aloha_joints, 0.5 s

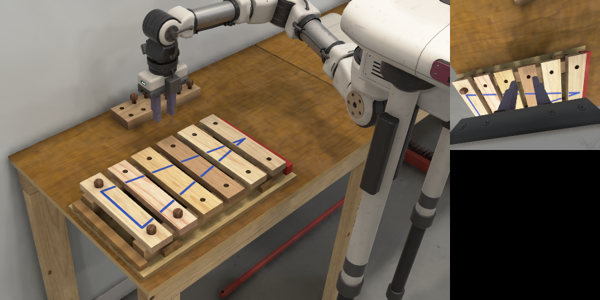R joints 19 100 -82 106 -78 95 -92, 629 274 157, -1 1 -100, 0 -100 -1, 31. Torso joints 615. Base. Camera -292 1008 994, 54 -56 -63, -69 -72 4
[0.338, 1.737, -1.423, 1.859, -1.363, 1.656, -1.602, 0.29, 0.615, 0.000, 0.000, 0.000]

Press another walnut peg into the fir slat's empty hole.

[0.431, 1.721, -1.449, 1.604, -1.416, 1.689, -1.953, 0.29, 0.615, 0.000, 0.000, 0.000]
